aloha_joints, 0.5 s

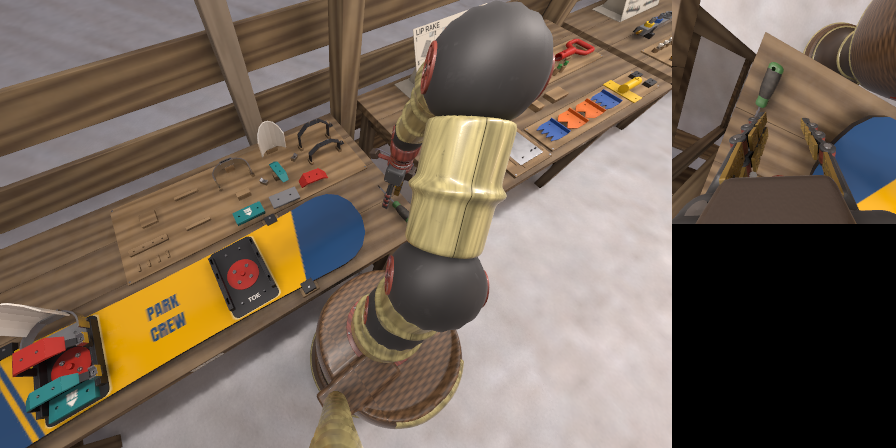R joints 45 0 35 111 -1 33 111, 335 -304 107, 0 -1 -100, -42 91 -1, 55. Torso joints 220. Base. Camera 27 149 865, 38 -28 -88, -59 -81 0
[0.782, -0.002, 0.612, 1.942, -0.010, 0.581, 1.933, 0.41, 0.220, 0.000, 0.000, 0.000]

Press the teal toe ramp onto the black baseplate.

[0.555, -0.010, 0.616, 1.950, 0.007, 0.582, 1.321, 0.56, 0.220, 0.000, 0.000, 0.000]
